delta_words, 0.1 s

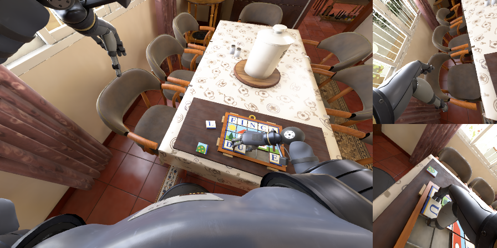R 282 611 241, -10 99 4, -95 -11 31, 53, tips 15 12 124, 23 80 126, 7 80 125, -10 43 56, -22 42 51. L -215 233 389, 0 100 0, 18 0 -98, 96, tips 15 12 123, 21 -106 124, 4 -106 125, -13 -107 122, -28 -104 102. Base. Camera 653, 0 84 54, 100 0 0

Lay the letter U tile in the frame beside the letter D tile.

R up 2 near 1 tipaway 0 open 6t500497500i500504500m500504500r500499500l500500500 L right 0 B500500500
